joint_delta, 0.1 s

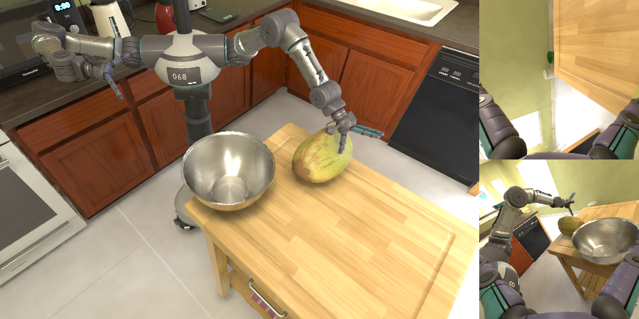R joints 145 63 49 113 18 -42 22, 308 -89 1239, 11 99 -7, 95 -13 -29, 83, tips 0 -73 78, 8 72 81, -8 72 81. L joints 139 25 -27 79 0 6 0, 453 499 1096, 70 51 -50, -40 -29 -87, 83, tips 0 74 77, 8 -73 80, -8 -73 80. Torso joints 362. Camera 937 179 1621, -65 0 -76, 2 100 -1

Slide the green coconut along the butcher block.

Rt500500500i500500499m500500499 L482510508464499481500500t500509484i500499499m500499499
